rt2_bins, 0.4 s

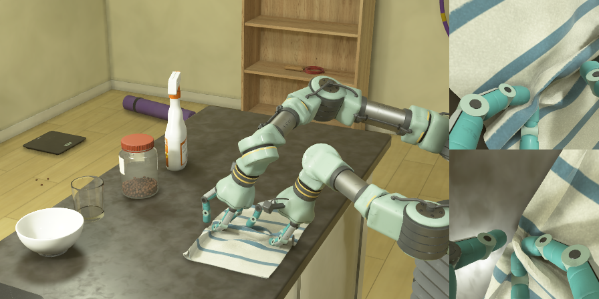R 667 -280 13, 31 -30 -90, -64 64 -43, 14, tips 0 -29 147, 9 0 145, -8 -1 145. L 561 -175 11, 31 -30 -90, 64 -64 43, 42, tips 0 69 147, 9 3 144, -8 3 144. Camera 1129 1117 833, -30 -87 -39, -95 33 0

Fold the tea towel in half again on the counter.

0 128 128 128 128 128 128 217 128 116 127 128 128 128 128 128 128 128 128 128 128 128 128 207 128 128 128 128 128 128 128 128 128
